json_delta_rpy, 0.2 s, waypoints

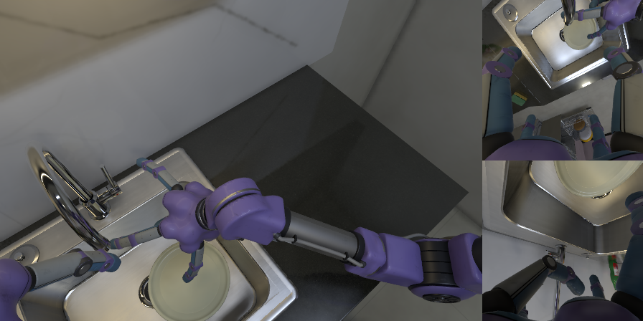R 718 -280 897, 66 -9 -75, 57 71 42, 56, tips 0 34 120, 137 0 162, 0 109 179, -137 0 163. L 736 -32 1161, 0 0 -100, -46 -89 0, 195, tips 0 110 179, 110 0 179, 0 -110 179, -110 0 179. Camera 512 -62 1565, 8 -52 -85, -99 -17 1

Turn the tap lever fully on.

{"right": {"position": {"x": 18.9, "y": -31.1, "z": 27.6}, "rotation": {"roll": -13.0, "pitch": -6.1, "yaw": 11.0}, "grip": 0.28, "thumb": {"thumb_x": 0.0, "thumb_y": -0.1, "thumb_z": 0.0}, "index": {"index_x": -0.3, "index_y": 0.1, "index_z": 0.2}, "middle": {"middle_x": 0.0, "middle_y": -0.1, "middle_z": 0.1}, "ring": {"ring_x": 0.0, "ring_y": -0.3, "ring_z": -0.1}}, "left": {"position": {"x": -0.2, "y": 0.1, "z": 0.0}}}
